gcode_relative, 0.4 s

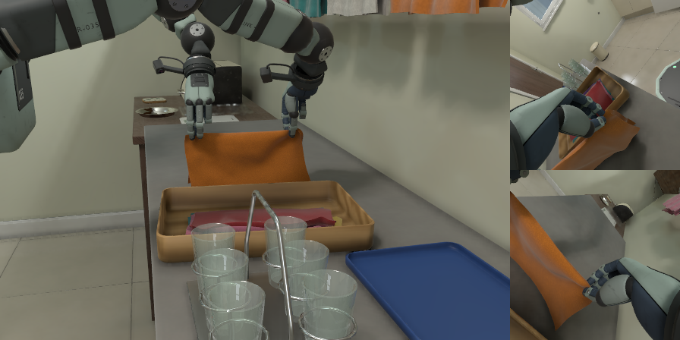R 612 31 130, 0 -1 -100, 13 99 -1, 0, tips 14 34 104, 19 51 104, 6 42 106, -8 36 47. L 421 58 132, 0 -1 -100, 14 99 -1, 0, tips 14 -36 102, 20 -46 105, 5 -44 104, -8 -36 47. Base. Camera 276 -868 342, 26 92 -29, 96 -28 0

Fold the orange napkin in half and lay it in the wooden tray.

T1 G91 G1 X-2.6 Y-29.6 Z-8.2 A0.3 B-0.3 C-0.3 S0.0
T2 G91 G1 X-1.1 Y-30.2 Z-8.4 A-0.4 B-0.2 C-0.4 S0.0
